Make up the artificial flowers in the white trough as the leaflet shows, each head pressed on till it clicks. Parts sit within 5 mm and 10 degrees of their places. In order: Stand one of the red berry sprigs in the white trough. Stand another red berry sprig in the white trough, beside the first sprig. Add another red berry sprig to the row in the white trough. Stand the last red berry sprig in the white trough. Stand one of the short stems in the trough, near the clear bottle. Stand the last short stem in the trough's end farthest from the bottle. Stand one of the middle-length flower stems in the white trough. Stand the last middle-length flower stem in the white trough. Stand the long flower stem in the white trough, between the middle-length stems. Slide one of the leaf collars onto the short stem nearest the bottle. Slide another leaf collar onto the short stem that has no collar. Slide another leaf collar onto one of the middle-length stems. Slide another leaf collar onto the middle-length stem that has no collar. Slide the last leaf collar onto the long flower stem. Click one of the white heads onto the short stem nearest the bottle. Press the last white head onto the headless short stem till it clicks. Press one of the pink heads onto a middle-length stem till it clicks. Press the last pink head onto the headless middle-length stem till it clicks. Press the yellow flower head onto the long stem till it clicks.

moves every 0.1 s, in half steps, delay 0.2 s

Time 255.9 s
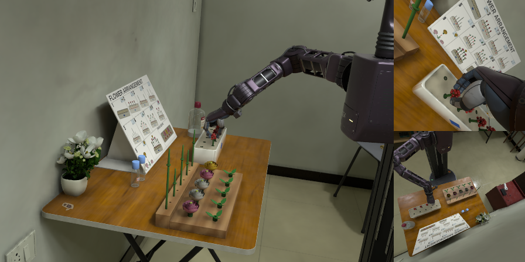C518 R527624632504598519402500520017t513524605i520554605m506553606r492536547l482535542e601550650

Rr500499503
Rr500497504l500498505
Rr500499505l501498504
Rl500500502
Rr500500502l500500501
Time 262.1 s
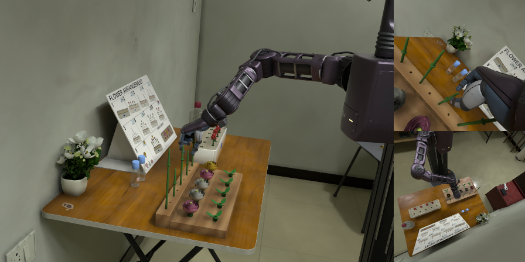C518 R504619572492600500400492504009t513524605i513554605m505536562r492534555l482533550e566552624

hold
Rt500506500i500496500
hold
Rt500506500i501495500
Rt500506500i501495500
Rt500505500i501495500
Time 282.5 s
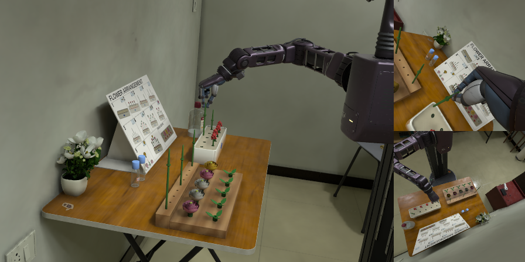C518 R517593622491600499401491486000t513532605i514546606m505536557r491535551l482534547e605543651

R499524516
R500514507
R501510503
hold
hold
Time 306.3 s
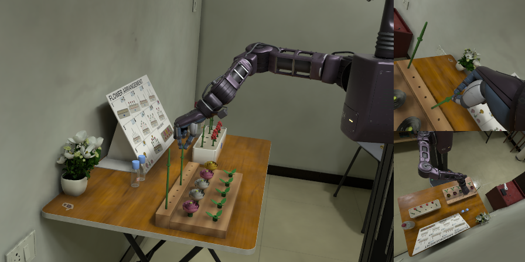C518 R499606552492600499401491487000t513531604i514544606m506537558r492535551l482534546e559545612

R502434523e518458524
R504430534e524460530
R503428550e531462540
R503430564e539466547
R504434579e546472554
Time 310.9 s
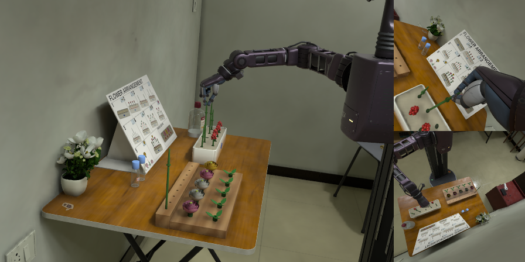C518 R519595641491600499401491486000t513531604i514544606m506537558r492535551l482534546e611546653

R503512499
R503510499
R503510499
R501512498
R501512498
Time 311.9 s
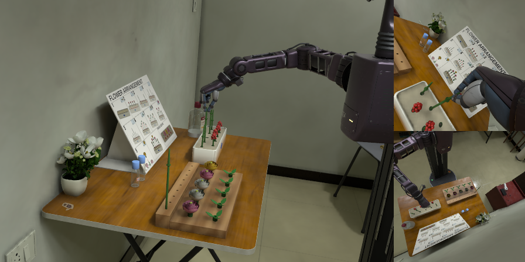C518 R519602641491600499401491486000t513531604i514544606m506537558r492535551l482534546e611548652

R501504498
hold
hold
hold
Rt500503499i500497499
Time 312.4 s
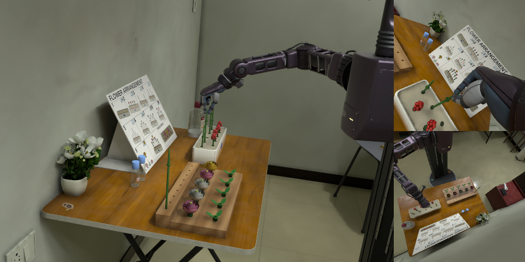C518 R519603641491600499401491486000t513531604i514544606m506537558r492535551l482534546e611547652

Rt500501500i500499500
Rt500498500i500502500
Rt500496500i499504500
Rt500495500i499504499
Ri499506500
Rt500499500i499507499m500500501r500500501l500500501
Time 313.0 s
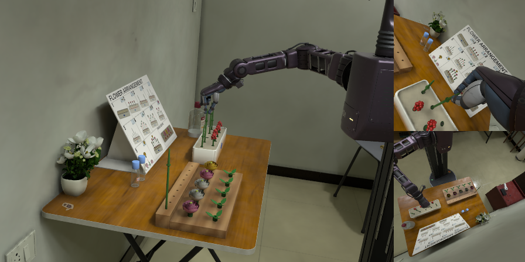C518 R520603641491600499401491486000t512528604i514545606m506537558r492535551l482534546e611547652

Rt500501500m500500502r500500502
Ri500503500m500499503
Rr500500502l500500501
Rm500500502l500500501
Rr500500502l500500501
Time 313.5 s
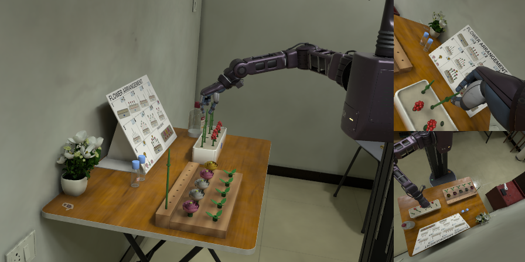C518 R520603641491600499401491486005t512527604i513552605m506536560r492535553l482534547e611547652

Rm499501501l501499502
hold
Rm500500501r500499501
R499498497t500497500i499502500
R499492497
R499484497
R501464496i500501500
R499444487
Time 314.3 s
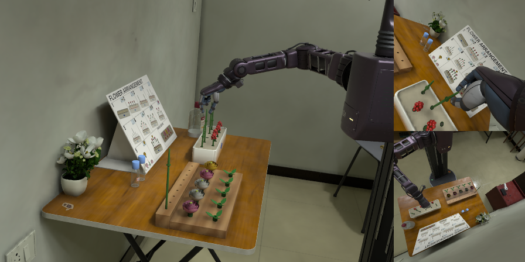C518 R519603641491600499401491486008t512525604i513554606m506537562r492534556l482533550e611547652

R493428467
R487426446
R482430421
R479438405e463474488
R476448391e449470483
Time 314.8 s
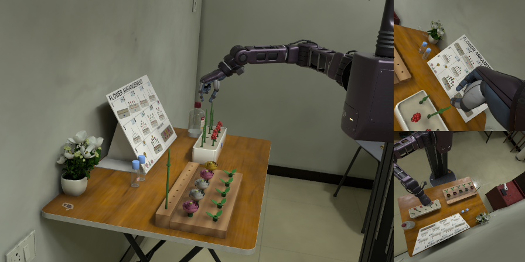C518 R518589634491600499401491486009t512524604i513554606m506537562r492534556l482533550e611545652

R475456388e440468478
R476464384e436466473
R476468384
R474470383
R474474383
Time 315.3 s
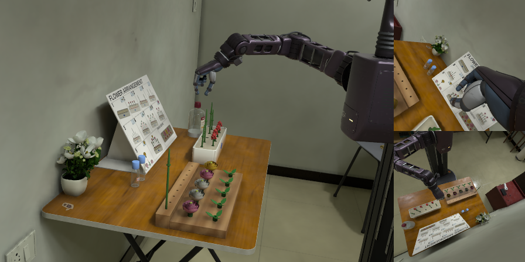C518 R512578609491600499401491486009t512524604i513554606m506537562r492534556l482533550e598538648

R475476381
R476478379e427468440
R475478381e429466432
R475480381e431470426
R475482381e434476421
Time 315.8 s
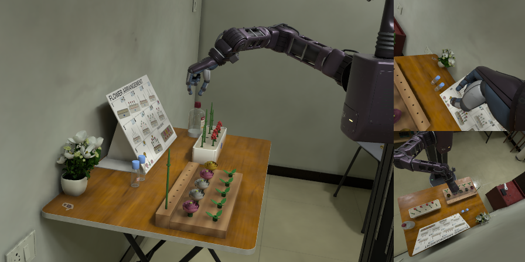C518 R506572580491600499401491486009t512524604i513554606m506537562r492534556l482533550e580531636

R476484379e437478414
R475490381e442484410
R476494379e445490402
R476504379497502501500e450496398
R478512380
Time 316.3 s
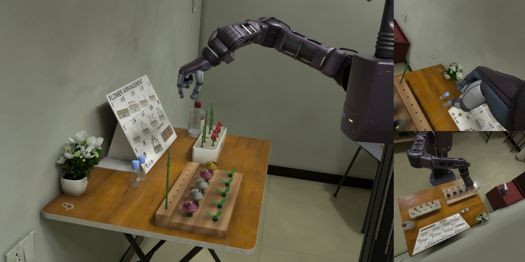C518 R500568552491600499401491486009t512524604i513554606m506537562r492534556l482533550e565524616

R476524384
R478536388
R480550396
R484560408e480536410
R487562432e487534429
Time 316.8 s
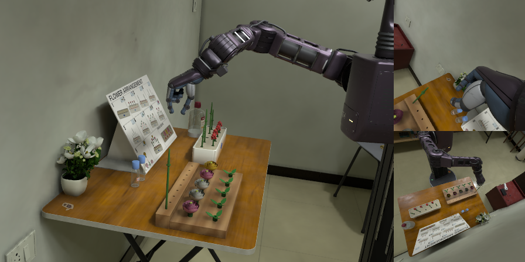C518 R494574525492600498401492487009t512524604i513554606m506537562r492534556l482533550e554526591

R492556457
R497538479
R500522493
R501508498
hold
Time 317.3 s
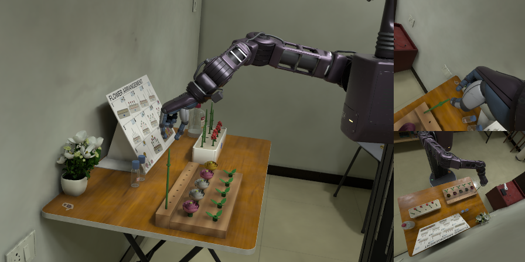C518 R491586512491600498401491487009t512524604i513554606m506537562r492534556l482533550e551534576

hold
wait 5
R502500501
R501504503503500499500
R499508504
R498510503
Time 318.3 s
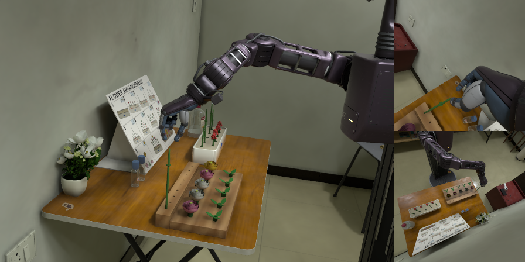C518 R491587512491600498401491487009t512524604i513554606m506537562r492534556l482533550e551535576

R498506503
hold
R502500501
hold
hold
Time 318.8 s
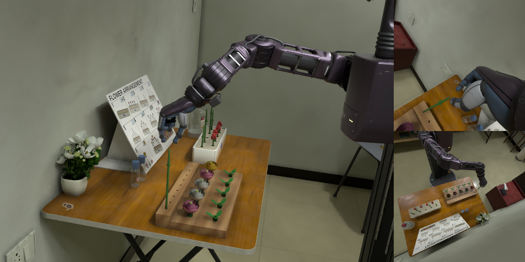C518 R491589513491600499401491487009t512524604i513554606m506537562r492534556l482533550e551536576

R502508497
R502518497
R502532497
R501540498
R501534498
R501522498
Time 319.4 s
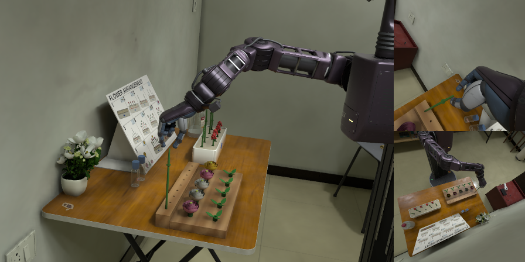C518 R491593513492600499401492487009t512524604i513554606m506537562r492534556l482533550e550538575

hold
R503502499
hold
hold
hold
Rt500505500i500494500
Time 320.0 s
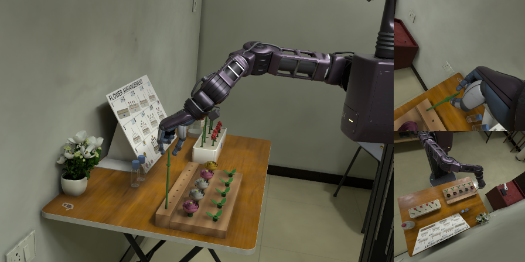C518 R491597513491600499401491487009t512524604i513554606m506537562r492534556l482533550e550541575

hold
Ri501494500
Rt500504500i501493500
Rt500504500i501494500
Rt500504500i501494499
Ri500497499
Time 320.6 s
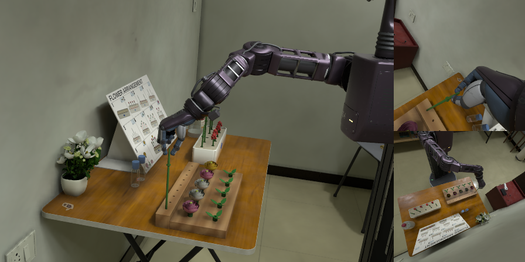C518 R490597513492600499401491487000t512530604i513547606m506537562r492534556l482533550e550541575

Rt501504499i501493498m500500499r500500499
Rt501504498m500500497r500500498l500500498
Rt501505498i501493498r500500497
Rm500500497
Rm500500498r500500498l500500498
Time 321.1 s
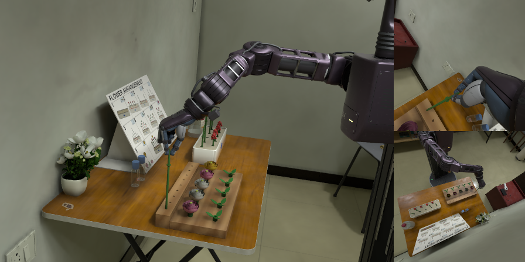C518 R490597513492600499401491487000t513530605i514544606m506537561r492534555l482533549e550541575

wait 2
R501494498m500500499r500501499
R501488498
R501476498
R502468501
R503458509e504470512
